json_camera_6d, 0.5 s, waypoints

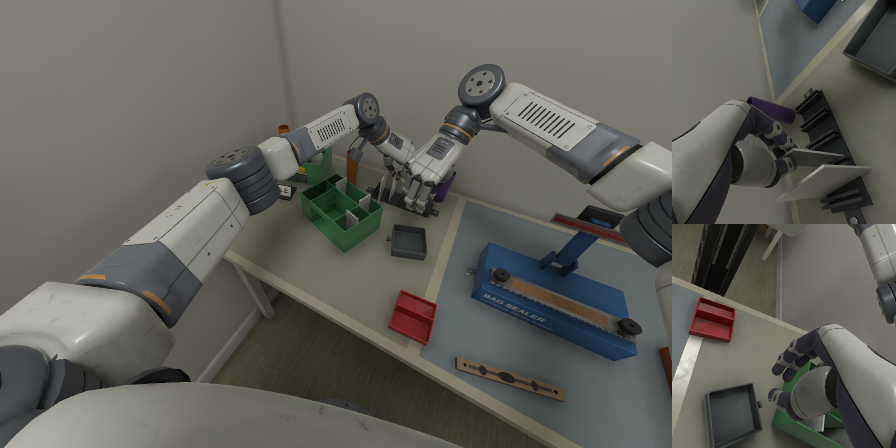R 185 -44 517, -3 67 74, -76 46 -45, 14, tips 15 33 125, 23 61 125, 6 62 126, -10 40 66, -22 39 60. L 178 -148 708, 15 39 91, -93 -24 26, 0, tips 15 -42 124, 24 -54 126, 7 -56 125, -10 -40 61, -21 -40 56. Base. Head 14 49. Camera 534, 0 -66 -75
{"right": {"position": [0.185, -0.044, 0.517], "rotation": [0.645, 0.578, -0.499, -0.763, 0.462, -0.452], "gripper": 0.014, "thumb": [0.015, 0.033, 0.125], "index": [0.023, 0.061, 0.125], "middle": [0.006, 0.062, 0.126], "ring": [-0.010, 0.040, 0.066], "little": [-0.022, 0.039, 0.060]}, "left": {"position": [0.178, -0.148, 0.708], "rotation": [-0.321, 0.890, -0.324, -0.935, -0.242, 0.261], "gripper": 0.000, "thumb": [0.015, -0.042, 0.124], "index": [0.024, -0.054, 0.126], "middle": [0.007, -0.056, 0.125], "ring": [-0.010, -0.040, 0.061], "little": [-0.021, -0.040, 0.056]}, "base": [0.000, 0.000, 0.000], "head": [0.240, 0.851]}

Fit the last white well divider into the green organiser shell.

{"right": {"position": [0.185, -0.044, 0.517], "rotation": [0.645, 0.578, -0.499, -0.763, 0.462, -0.452], "gripper": 0.014, "thumb": [0.015, 0.033, 0.125], "index": [0.023, 0.061, 0.125], "middle": [0.006, 0.062, 0.126], "ring": [-0.010, 0.040, 0.066], "little": [-0.021, 0.039, 0.060]}, "left": {"position": [0.177, -0.167, 0.685], "rotation": [-0.321, 0.890, -0.324, -0.935, -0.242, 0.261], "gripper": 0.000, "thumb": [0.017, -0.056, 0.119], "index": [0.022, -0.046, 0.123], "middle": [0.006, -0.051, 0.123], "ring": [-0.010, -0.040, 0.058], "little": [-0.021, -0.039, 0.053]}, "base": [0.000, 0.000, 0.000], "head": [0.238, 0.851]}
